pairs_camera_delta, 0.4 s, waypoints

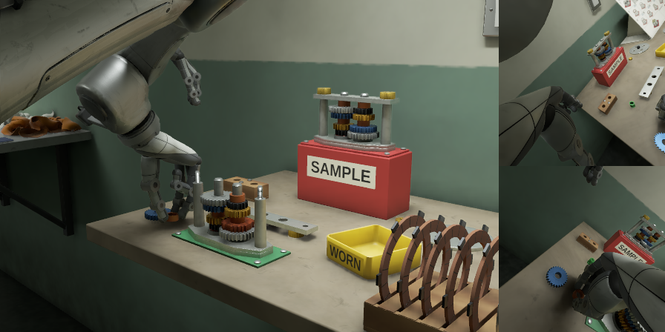R -129 74 910, 1 98 22, 70 -16 70, 15, tips 16 35 134, 26 66 135, 7 66 135, -11 46 60. L -164 -126 1058, 1 97 22, -92 10 -38, 104, tips 9 10 133, 25 -112 135, 6 -113 135, -11 -113 131. Camera 303, -1 -97 -23

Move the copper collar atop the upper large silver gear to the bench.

R: position x=+0 y=+10 z=+2 rotation rx=+0.2 ry=+0.0 rz=-0.1 grip=+2 thumb thumb_x=+0 thumb_y=-1 thumb_z=+0 index index_x=+0 index_y=+1 index_z=+0 middle middle_x=+0 middle_y=+1 middle_z=+0 ring ring_x=+0 ring_y=+0 ring_z=+0 | L: position x=-1 y=+0 z=+0 rotation rx=+0.0 ry=+0.0 rz=-0.1
